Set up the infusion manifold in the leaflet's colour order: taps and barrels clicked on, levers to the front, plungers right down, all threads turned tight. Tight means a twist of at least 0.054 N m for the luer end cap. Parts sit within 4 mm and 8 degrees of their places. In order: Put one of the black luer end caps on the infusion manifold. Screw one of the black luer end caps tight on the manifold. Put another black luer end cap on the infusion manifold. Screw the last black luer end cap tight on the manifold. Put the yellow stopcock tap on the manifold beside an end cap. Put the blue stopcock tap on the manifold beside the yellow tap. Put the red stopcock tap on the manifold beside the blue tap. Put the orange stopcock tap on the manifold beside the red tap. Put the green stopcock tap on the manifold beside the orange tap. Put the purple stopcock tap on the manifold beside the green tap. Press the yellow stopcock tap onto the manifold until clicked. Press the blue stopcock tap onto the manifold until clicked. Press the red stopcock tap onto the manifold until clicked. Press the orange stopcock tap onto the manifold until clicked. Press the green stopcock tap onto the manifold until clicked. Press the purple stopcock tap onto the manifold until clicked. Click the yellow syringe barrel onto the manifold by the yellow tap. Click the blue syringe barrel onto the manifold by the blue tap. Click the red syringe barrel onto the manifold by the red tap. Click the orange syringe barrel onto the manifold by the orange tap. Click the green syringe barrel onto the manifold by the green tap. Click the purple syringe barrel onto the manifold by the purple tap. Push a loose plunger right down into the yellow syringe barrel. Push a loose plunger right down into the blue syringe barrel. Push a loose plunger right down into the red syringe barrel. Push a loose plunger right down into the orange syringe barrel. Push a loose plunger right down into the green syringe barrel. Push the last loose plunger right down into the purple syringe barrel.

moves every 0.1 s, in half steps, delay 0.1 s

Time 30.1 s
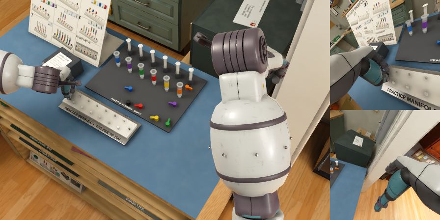C555 R549673383500600501577499564119t521486652i530630654m506630655e536695280 L399783467500600500513500401008t522457653i534429654m508429654e289707438

L499500503500530500500
L498500501500556500500t501488496
L498502501499582498500t501486495i498507498m500505498
L496502501499596498500t502484494i498508497m500506497
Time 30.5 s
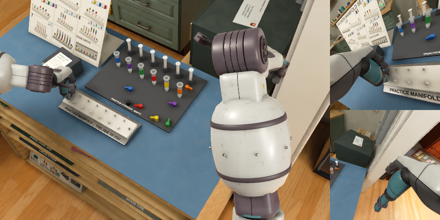C555 R549673383500600501577499564119t521486652i530630654m506630655e536695280 L399783467499600500487500401007t522457653i534430654m508429654e284705435

L496500501499592498500t502483494
L499500503499584498500i498509497m500507497e452482463
L499500503499576498500t501484495
L499500503499568496500
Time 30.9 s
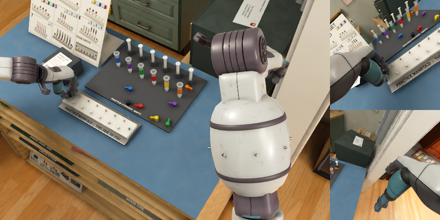C555 R549673383500600501577499564119t521486652i530630654m506630655e536695280 L399783467498600500432499427006t522456652i534429654m508430653e273700427

L499500503499562498500
L499500503499560498500
L501500502499560498500
L501500502497562499500
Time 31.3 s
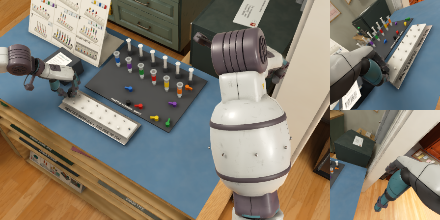C555 R549673383500600501577499564119t521486652i530630654m506630655e536695280 L399783468499600501407500463006t522456653i534429655m508430653e270698424

L501500502498562501500
L501500502500564500500
L501500502500568500500
L501500502498572501500
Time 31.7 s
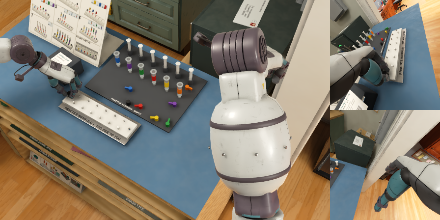C555 R549673383500600501577499564119t521486652i530630654m506630655e536695281 L399783468500600501400500506006t522456653i534429655m508430653e273700427

L501500502498582501500t499484494i498510496m500506497
L503500501498596501500e569524552
L503502501498606501500
L503500501501612502500
